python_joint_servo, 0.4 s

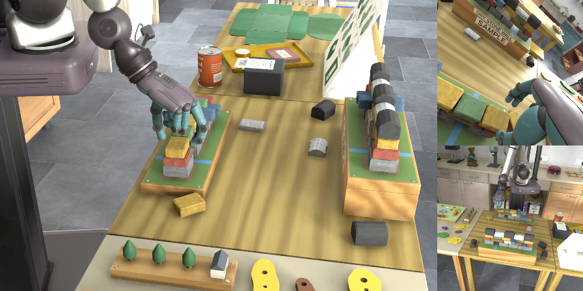R joints 49 24 -3 137 -55 -24 28, 332 -227 110, 0 0 -100, 94 -35 0, 50, tips 15 14 124, 24 79 125, 6 79 125, -10 41 62, -21 39 56. Torso joints 629. Base. Camera 332 -1174 627, 7 87 -49, 100 -8 0
arm.servo_j([0.847, 0.417, -0.056, 2.390, -0.964, -0.412, 0.485])
arm.gripper.move(0.050)
arm.move_thumb(0.015, 0.014, 0.124)
arm.move_index(0.024, 0.079, 0.125)
arm.move_middle(0.006, 0.079, 0.125)
arm.move_ring(-0.010, 0.041, 0.062)
arm.move_little(-0.021, 0.039, 0.056)
torso.move(0.629)
base.move(0.000, 0.000, 0.000)

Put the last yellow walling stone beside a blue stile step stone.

arm.servo_j([0.715, 0.442, -0.181, 2.318, -0.611, -0.310, 0.482])
arm.gripper.move(0.049)
arm.move_thumb(0.015, 0.015, 0.124)
arm.move_index(0.024, 0.080, 0.125)
arm.move_ring(-0.010, 0.041, 0.065)
arm.move_little(-0.021, 0.039, 0.058)
